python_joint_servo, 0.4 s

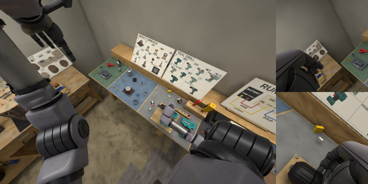R joints -29 15 104 -23 -74 94, 243 -448 874, -1 2 -100, 18 -98 -2, 39, tips 15 17 125, 23 71 126, 5 71 125, -12 43 56, -28 40 51. L joints 83 -23 67 162 115 -170, 621 -50 1498, 0 0 -100, -100 0 0, 96, tips 15 12 123, 26 -105 124, 5 -106 125, -16 -106 122, -40 -102 103. Torso joints 789. Base. Head -42 61. Camera 209 -44 1725, 36 -33 -87, -67 -74 0
right.servo_j([-0.500, 0.270, 1.810, -0.402, -1.288, 1.635])
right.gripper.move(0.039)
right.move_thumb(0.015, 0.017, 0.125)
right.move_index(0.023, 0.071, 0.126)
right.move_middle(0.005, 0.071, 0.125)
right.move_ring(-0.012, 0.043, 0.056)
right.move_little(-0.028, 0.040, 0.051)
left.servo_j([1.456, -0.409, 1.164, 2.835, 1.999, -2.968])
left.gripper.move(0.096)
left.move_thumb(0.015, 0.012, 0.123)
left.move_index(0.026, -0.105, 0.124)
left.move_middle(0.005, -0.106, 0.125)
left.move_ring(-0.016, -0.106, 0.122)
left.move_little(-0.040, -0.102, 0.103)
torso.move(0.789)
base.move(0.000, 0.000, 0.000)
head.move(-0.739, 1.061)

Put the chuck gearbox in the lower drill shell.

right.servo_j([-0.501, 0.273, 1.812, -0.397, -1.290, 1.635])
right.gripper.move(0.049)
right.move_thumb(0.015, 0.011, 0.124)
right.move_index(0.024, 0.079, 0.126)
right.move_middle(0.005, 0.078, 0.125)
right.move_ring(-0.012, 0.042, 0.059)
right.move_little(-0.028, 0.039, 0.053)
